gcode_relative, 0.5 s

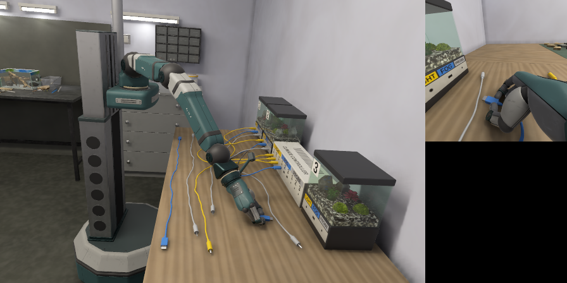R 583 -635 -2, 68 -6 -73, -9 -100 0, 4, tips 19 33 106, 18 60 108, 6 45 63. Base. Camera 385 -1316 491, 4 93 -35, 100 -2 8

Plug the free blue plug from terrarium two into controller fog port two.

G91 G1 X19.9 Y56.4 Z43.7 A0.7 B-0.1 C3.4 S0.0
M100 (thumb) -2.1 -12.4 9.0
M100 (index) -2.2 11.1 9.1
M100 (middle) 0.0 0.9 -1.9
